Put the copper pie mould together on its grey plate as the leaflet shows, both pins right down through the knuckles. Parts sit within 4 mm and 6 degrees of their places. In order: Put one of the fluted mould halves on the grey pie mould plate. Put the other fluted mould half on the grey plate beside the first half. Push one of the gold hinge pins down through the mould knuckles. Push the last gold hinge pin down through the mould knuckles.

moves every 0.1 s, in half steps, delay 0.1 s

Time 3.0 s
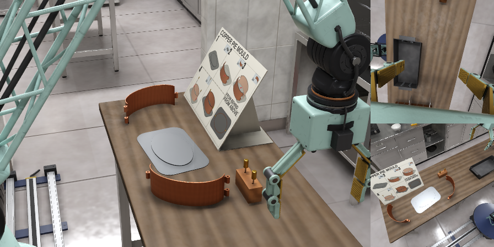C529 R567670465500600500596500528176e497493442

hold
B505500506
B517500520
B529500534
B533499538
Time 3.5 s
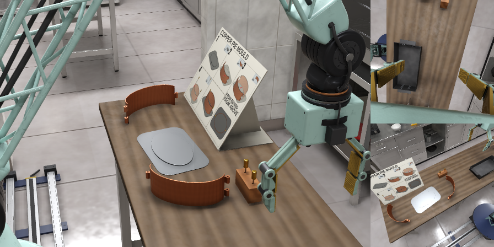C529 R563670474500600501595500531176e495493446

B526499529
B511499513
hold
hold
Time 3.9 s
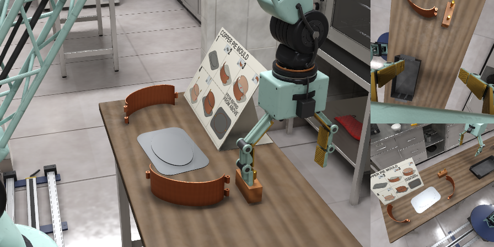C529 R556670494501600499593500538176e489493464

hold
hold
hold
hold
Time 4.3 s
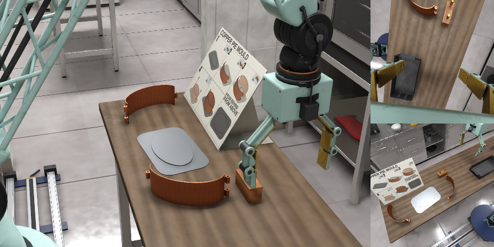C529 R556670492500600500593500537176e489493463

hold
hold
R493504507500496500460
R483508514500492500460
R466516528500486500460
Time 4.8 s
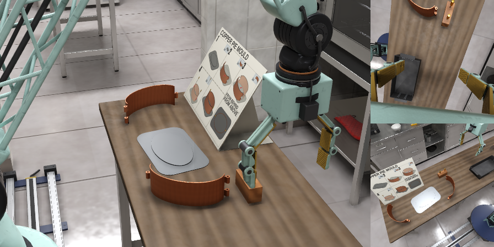C529 R556670493500600500592500538176e489493463

R451522542500478500500
R439530556500472500460
R429534562500468500460
R425534565501466502460
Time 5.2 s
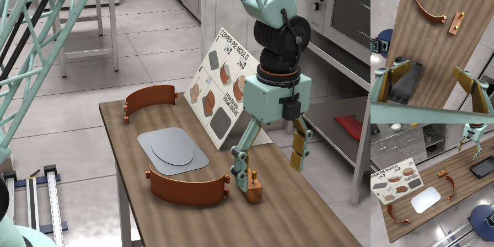C529 R546675501500600499585500552137e487494469

R424534563501466502460
R426534562503466501460
R425534565504466502460
R424536566502466503460
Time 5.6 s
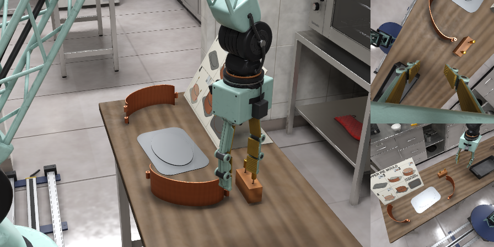C529 R530683515501600499570500572079e482495481

R426536566502466503473
R425534565502464503500
R426534562504466502500
R432532557504470502500
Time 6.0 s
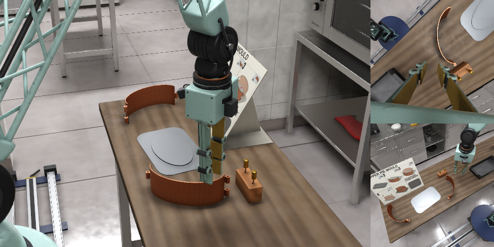C529 R514690528501600498549501587038e477499495

R441528552502474503500
R453522541502478503500
R463518532504484502500
R476512521504488502500
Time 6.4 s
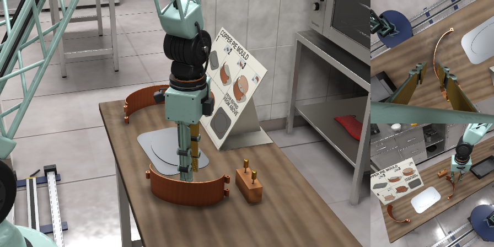C529 R501696539501600498530501595038e472502506

R483506514502492503500
R491504508
hold
hold
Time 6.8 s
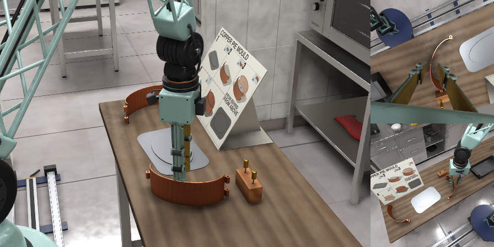C529 R497698543500600499524501597038e471504509

hold
hold
R499506498
R499516496
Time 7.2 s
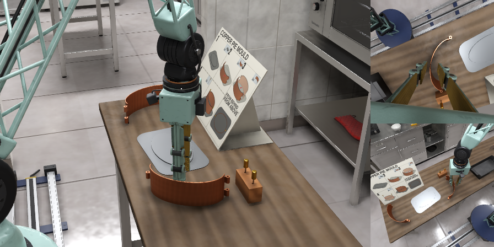C529 R497698543500600500524500597038e471504509

R501532494
R501544494
R501544497
R500536500
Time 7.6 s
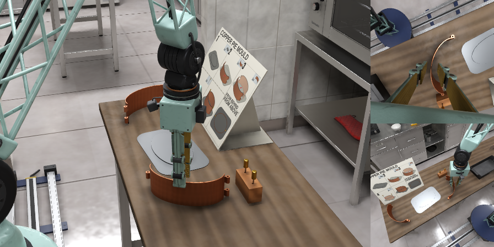C529 R497704542500600500524501597038e474508512

R500526500
R500516500
hold
R500502500
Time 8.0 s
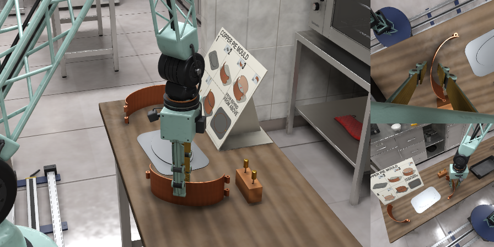C529 R497710542500600499524501597038e477512516

hold
hold
R500500500500500500462
hold
hold
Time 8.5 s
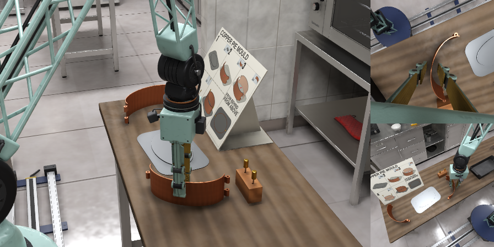C529 R497711542500600500524500597038e477513516

hold
hold
hold
hold
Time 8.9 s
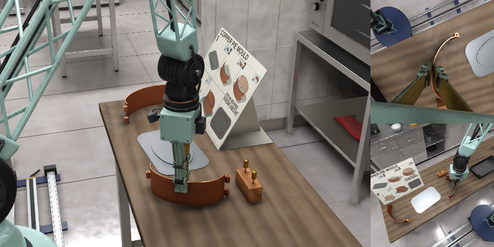C529 R497711541500600500524500597003e477513516

hold
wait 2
R499490503500502500500
R497482507500506500500
R489478527502516499500
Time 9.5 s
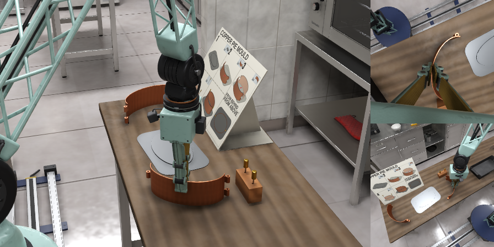C529 R497710542500600500525500597003e477512516

R481478551502526499500
R471482572500532500500
R467486587500536500500
R463492595502538499500
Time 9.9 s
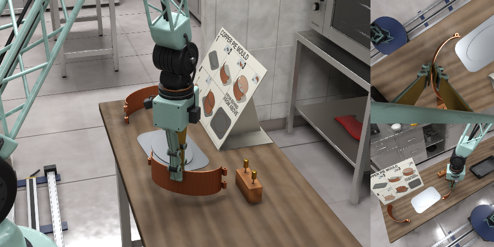C529 R493706551500600500541500591003e470510518

R460496599504538499500
R460500599504538499500
R460502599506538501500
R460504599506538501500
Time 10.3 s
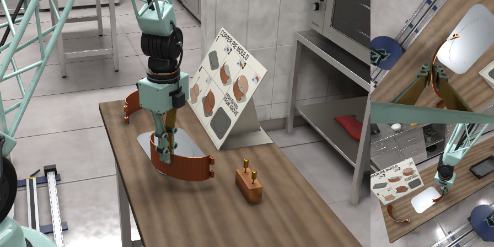C529 R485705572501600498566500575003e461514528

R460506599506536501500
R461508593504534499500
R467506584506532498500
R474506568507526500500
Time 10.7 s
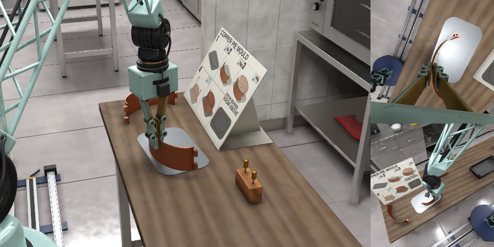C529 R477706593501600498584500555003e453520538

R480504552506520501500
R486502536504514499500
R491502523504508499500
R496502512503504501500
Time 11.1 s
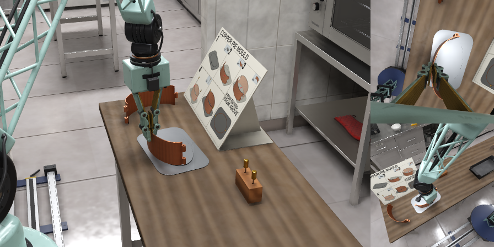C529 R472707605502600499592499540003e449524544

hold
hold
hold
hold
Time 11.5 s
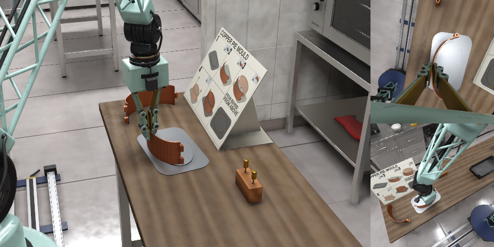C529 R472708606501600500592499539003e449525544

hold
hold
R504504499
R512510499
R513510501502498499500
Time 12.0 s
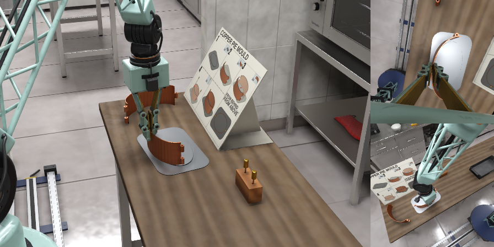C529 R472708606501600500592498539003e449525544

R511506502
hold
R503500501
hold
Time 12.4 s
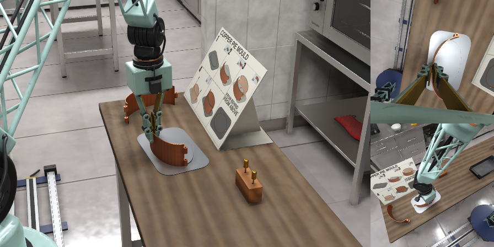C529 R474710606502600501592498539003e450526545

hold
hold
R500500500500500500532
hold
hold
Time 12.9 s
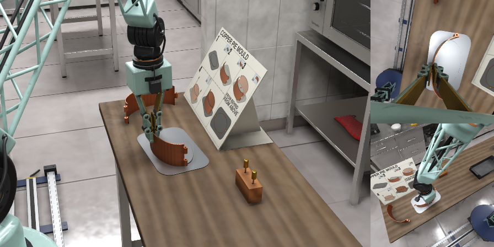C529 R474710606502600501592498539004e450526545

hold
hold
hold
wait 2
R500488500
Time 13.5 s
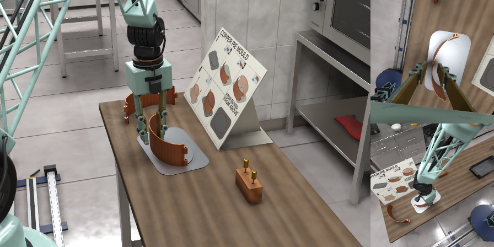C529 R474710606502600501592498539038e450526545

R500474500500502500500
R499456506500508500500
R497448517500514500500
R493456541498524501500
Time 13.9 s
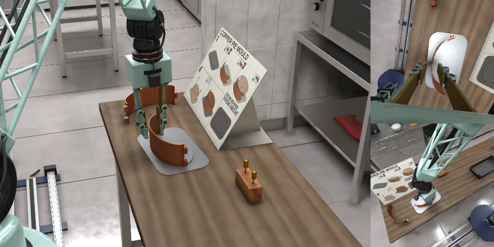C529 R474703607502600502593498536038e449523542

R489470563498534501500
R486486584498538501500
R484494590500538500500
R484500595501538502500
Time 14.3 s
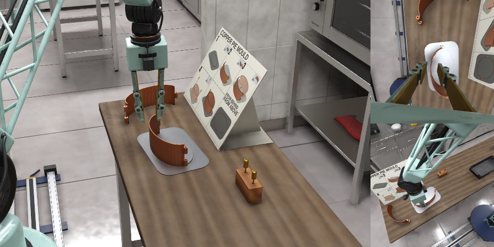C529 R472697621502600500599498512038e446524545

R482502596503538501500
R483502593503538501500
R484502590504536499500
R486502591504536499500
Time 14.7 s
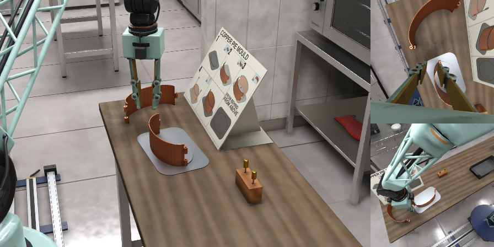C529 R468697641501600498599499483038e443535554

R485502589504538499500
R485504589506538501500
R484504588506536501500
R485502585504536499500
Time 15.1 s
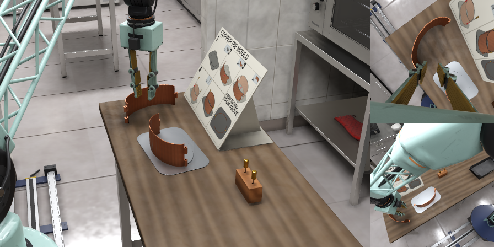C529 R465697660500600498590499457038e441547563

R486502584504536499500
R487504578504534499500
R489504570504530499500
R489504555504524499500
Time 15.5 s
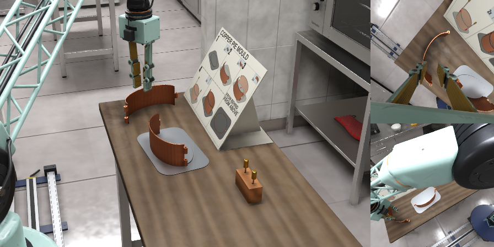C529 R462697677500600498576499435038e439563572

R493502543504518499500
R497502531503514501500
R497502521503510501500
R498502511
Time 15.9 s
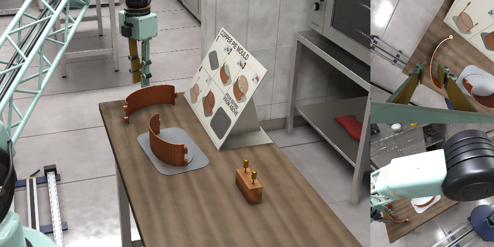C529 R460697685500600498567499425038e437574576

hold
hold
hold
hold
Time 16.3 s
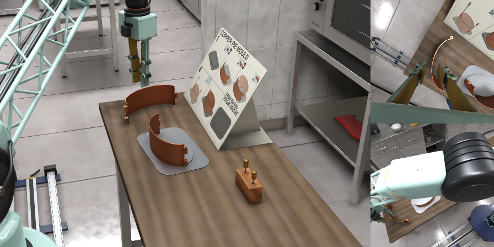C529 R460697686500600499566499425038e437575577

R501508502
R501518502
R500534500
R500542500
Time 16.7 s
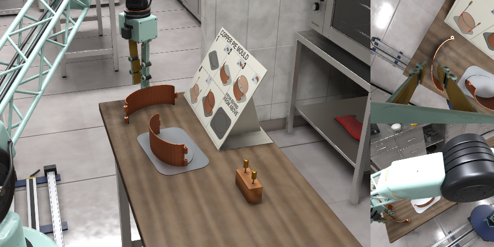C529 R460700686500600500566500425038e437576577

R500544500
R500538500
R500526500
R500516500
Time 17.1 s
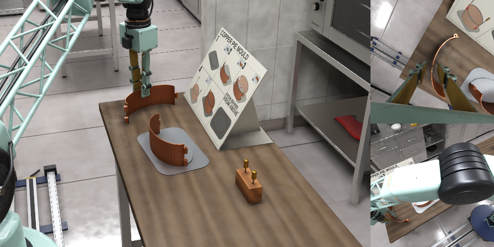C529 R460708686500600499566499425038e438581578

R500508500
hold
hold
R500500500500500500462
hold
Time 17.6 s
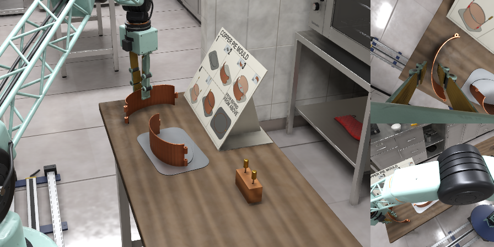C529 R460710686500600500566500425038e438581579

hold
hold
hold
hold
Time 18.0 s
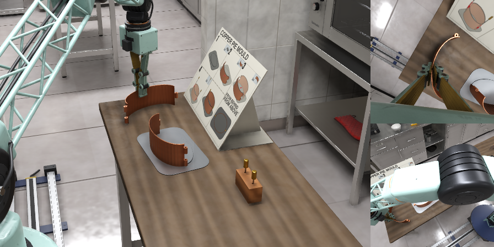C529 R460710686500600500566500425003e438581579

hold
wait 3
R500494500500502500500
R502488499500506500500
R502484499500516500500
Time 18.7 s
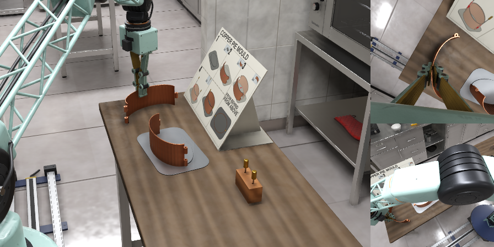C529 R460710686500600500565500424003e438581579

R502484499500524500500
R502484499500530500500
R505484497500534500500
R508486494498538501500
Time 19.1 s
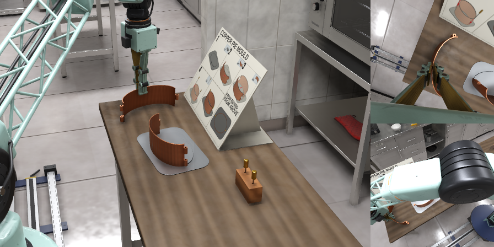C529 R460707686500600500552500415006e438579578

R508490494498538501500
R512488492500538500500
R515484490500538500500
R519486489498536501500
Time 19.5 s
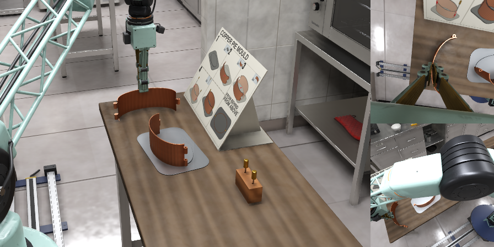C529 R462704684500600500526500403003e439577577

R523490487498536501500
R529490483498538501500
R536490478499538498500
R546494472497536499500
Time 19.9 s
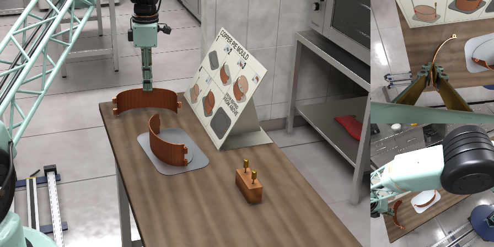C529 R467702682499600500498500400003e442574575

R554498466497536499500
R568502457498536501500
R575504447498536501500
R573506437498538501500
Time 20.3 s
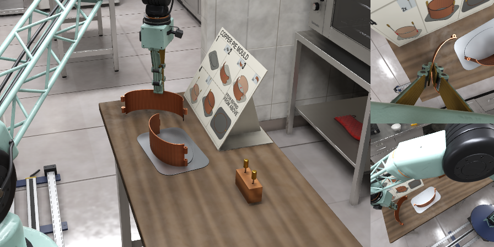C529 R479702675499600499471499404003e449569571

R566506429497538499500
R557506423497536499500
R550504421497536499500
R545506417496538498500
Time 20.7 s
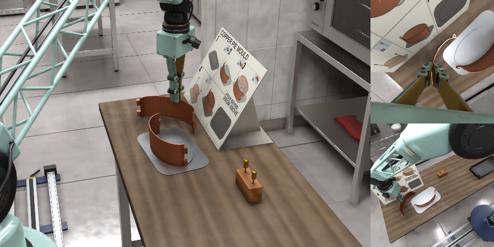C529 R493704660498600500445499416003e459560564

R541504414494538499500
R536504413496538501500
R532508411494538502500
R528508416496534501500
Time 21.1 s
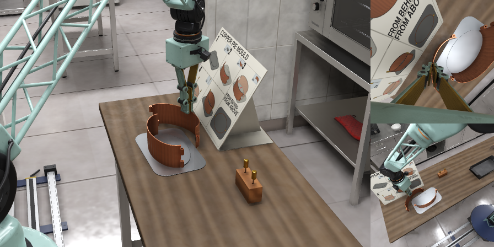C529 R502705642499600501424499435003e465549556

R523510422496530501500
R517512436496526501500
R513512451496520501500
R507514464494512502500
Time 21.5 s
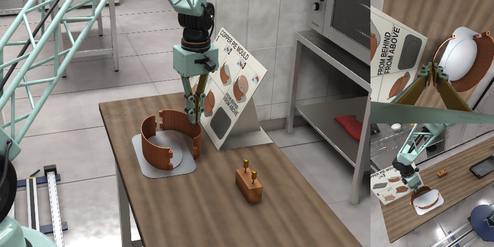C529 R508705627499600501411499454003e469541548

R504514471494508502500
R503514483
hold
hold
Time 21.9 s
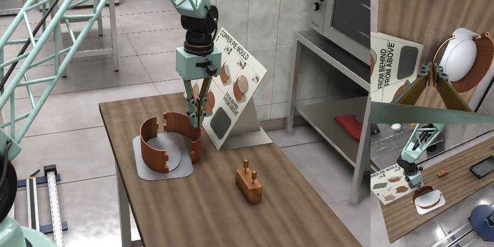C529 R509705621498600501408498461003e471539546

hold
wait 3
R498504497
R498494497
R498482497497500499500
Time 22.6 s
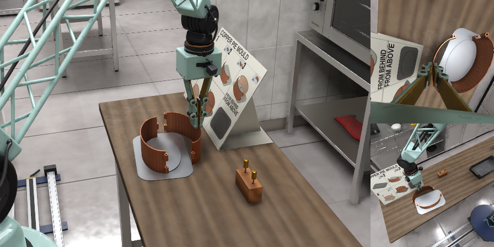C529 R509705621498600500408498462003e471539546

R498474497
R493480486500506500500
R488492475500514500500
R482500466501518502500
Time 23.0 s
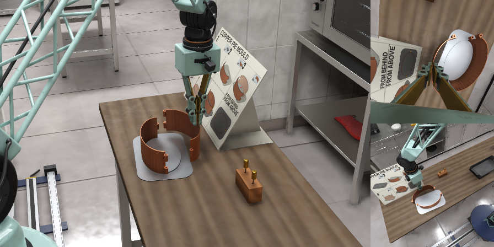C529 R508702618499600500406499465003e469536544

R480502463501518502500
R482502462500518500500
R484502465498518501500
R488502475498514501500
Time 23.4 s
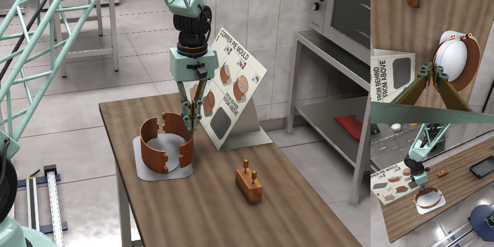C529 R504703611499600502402500478003e468530540

R493502486
R496500493498502501500
hold
hold
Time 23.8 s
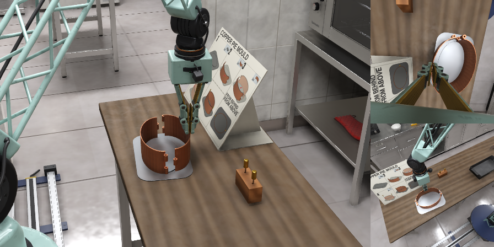C529 R503703608499600501401499483003e467528539

hold
R500500500501502502500
R500498500
hold
hold
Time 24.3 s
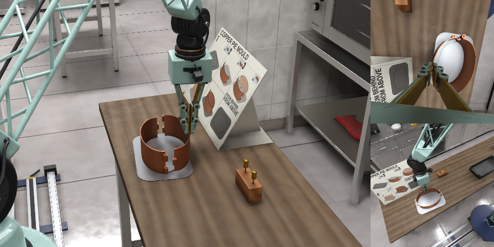C529 R503703608498600502401499484003e468529539

hold
R494504499
R487508499
R484508498
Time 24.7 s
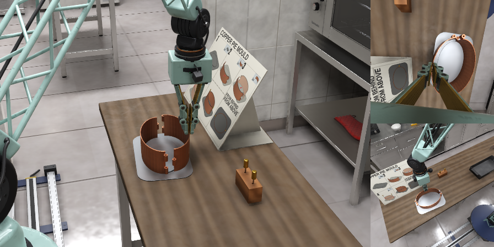C529 R502704608498600502401498484003e468529539

R483504497
R483502497
R483502497
R484502498
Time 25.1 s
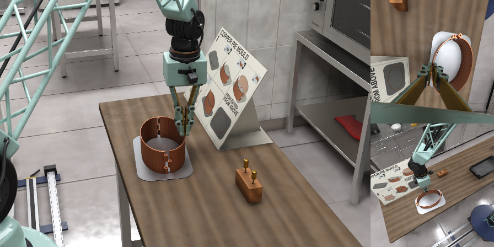C529 R498705607499600501401499484003e466528540

R487502499
hold
hold
hold
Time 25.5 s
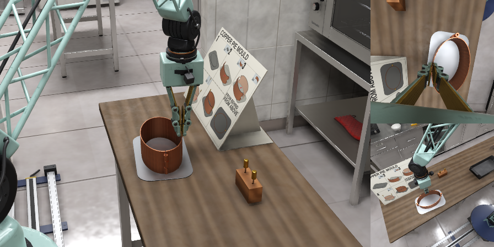C529 R497705607499600501401499483003e464528540

hold
hold
R497502499500502500500
R496502498501504502500
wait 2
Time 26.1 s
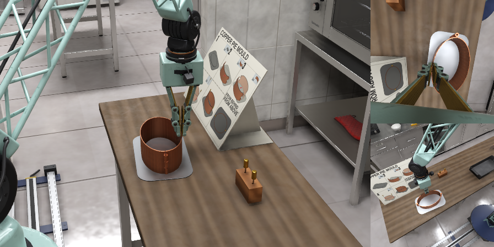C529 R496705607499600501401499484003e464528540

hold
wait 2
R498502501500502500532
hold
hold
